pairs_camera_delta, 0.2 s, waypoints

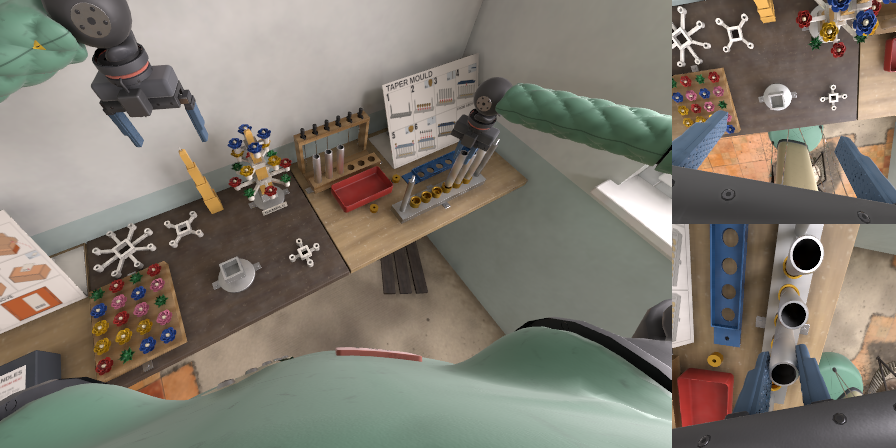R 390 -207 891, 0 52 85, 78 54 -33, 25. L -311 -165 540, 0 52 85, 99 -10 6, 110. Base. Camera 840, 0 -52 -85

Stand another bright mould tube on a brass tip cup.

R: position x=+0 y=+2 z=+4 grip=-25 | L: position x=+0 y=+0 z=+0 | base forward=+0 left=+0 turn_left=+0.0
